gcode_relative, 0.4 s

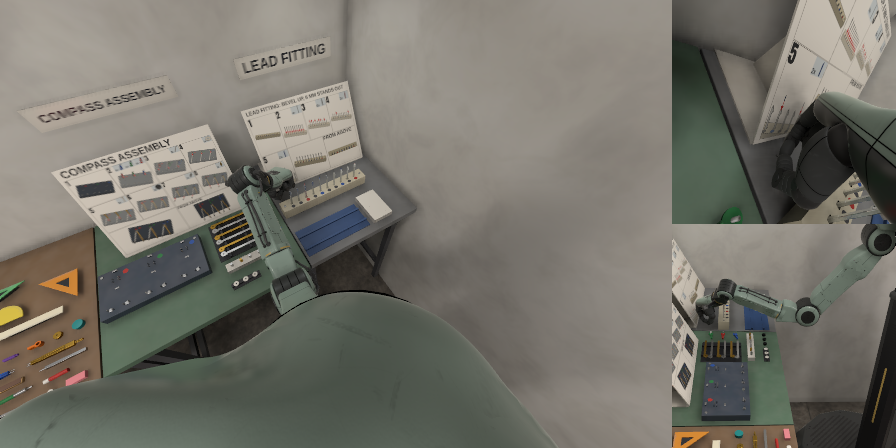R 652 369 816, 11 -10 -99, 99 -11 12, 0, tips 22 47 129, 25 63 130, 8 53 78, -13 51 69. Base. Head 14 56. Camera 99 18 1531, 54 14 -83, 25 -97 0

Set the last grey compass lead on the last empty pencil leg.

G91 G1 X1.1 Y-2.2 Z1.0 A-3.9 B-0.9 C2.1 S0.0
